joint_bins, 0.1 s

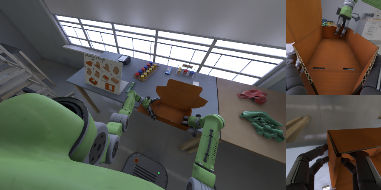R joints 3 -34 70 72 49 -108 -58, 491 -152 813, 30 24 -92, -7 97 23, 21, tips 18 -19 145, 18 19 145, -18 16 144, -18 -18 145. L joints 15 7 36 31 117 -124 25, 517 69 810, 2 -97 -23, -100 -2 0, 126, tips 19 94 132, 18 -91 137, -18 -89 137, -18 95 133. Torso joints 662. Base. Camera 102 31 1502, 56 26 -79, 41 -91 0

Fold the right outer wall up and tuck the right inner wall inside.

128 128 128 128 128 128 128 12 128 129 128 128 127 127 128 127 127 128 129 127 128 128 128 128 128 128 128 255 128 128 128 128 128 128 128 128 128 128 128 128 128 128 128 128
